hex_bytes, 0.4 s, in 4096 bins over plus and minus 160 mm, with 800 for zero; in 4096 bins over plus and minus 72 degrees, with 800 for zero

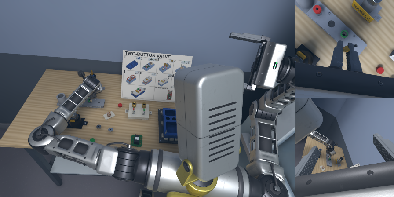R 239 259 409, -96 2 29, 18 -74 65, 110. L -260 727 688, -27 84 47, 87 0 49, 9. Base. Camera 856, 6 73 68, 100 -8 0

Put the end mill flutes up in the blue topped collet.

8008008008008008000007A649E5A08607FF766FFF800800800
